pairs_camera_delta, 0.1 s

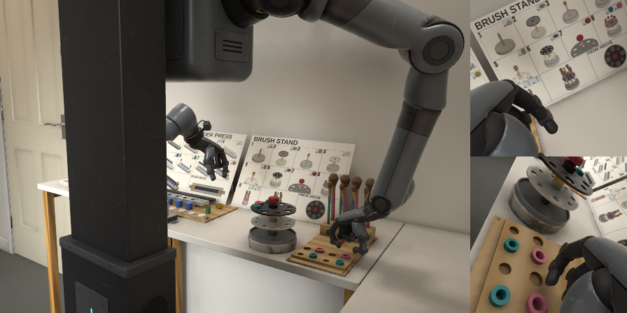R 296 247 1040, -4 98 19, -58 -18 79, 19, tips 17 22 108, 26 70 109, 6 44 74, -13 40 67. L -56 59 1275, 19 98 1, -54 11 -84, 20, tips 17 -21 123, 26 -71 124, 6 -44 75, -13 -40 67. Base. Camera 1250, 1 -99 -17

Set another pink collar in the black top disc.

R: position x=-3 y=+15 z=+4 rotation rx=+0.0 ry=+0.1 rz=-0.1 grip=-3 thumb thumb_x=+0 thumb_y=+3 thumb_z=+0 index index_x=+0 index_y=-3 index_z=+0 middle middle_x=+0 middle_y=+0 middle_z=+0 ring ring_x=+0 ring_y=+0 ring_z=-1 | L: position x=+0 y=+0 z=+0 thumb thumb_x=+0 thumb_y=+1 thumb_z=+0 index index_x=+0 index_y=+1 index_z=+0 middle middle_x=+0 middle_y=+0 middle_z=-1 ring ring_x=+0 ring_y=+0 ring_z=+0 | base forward=+0 left=+0 turn_left=+0.0
